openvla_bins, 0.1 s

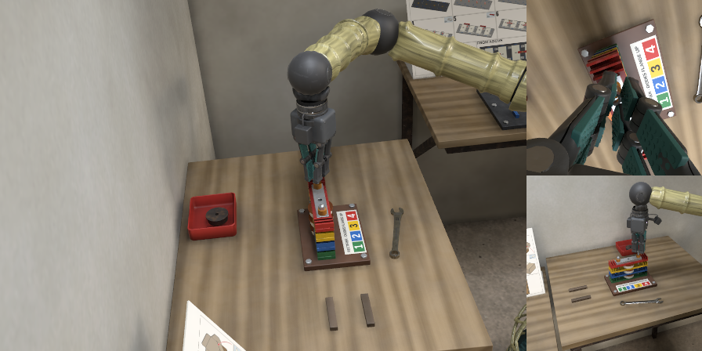R 116 -11 1411, 11 82 56, 81 25 -52, 8. Camera 951, -11 -82 -56

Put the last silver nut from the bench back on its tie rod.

128 129 129 128 128 128 0
